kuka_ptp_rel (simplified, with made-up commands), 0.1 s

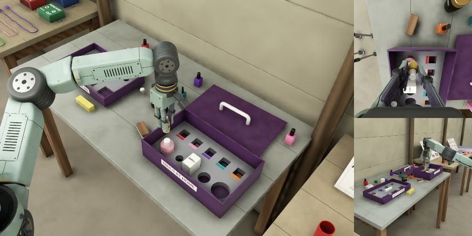R joints -52 112 84 86 68 97 50, 764 54 141, 0 1 -100, 100 6 0, 22. Torso joints 573. Base. Camera 280 -507 914, 48 51 -71, 73 -68 1

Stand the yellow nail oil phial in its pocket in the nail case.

PTP_REL {A1 1.81, A2 0.78, A3 0.95, A4 0.83, A5 -0.85, A6 -1.19, A7 -2.29}
GRIP(17.6)
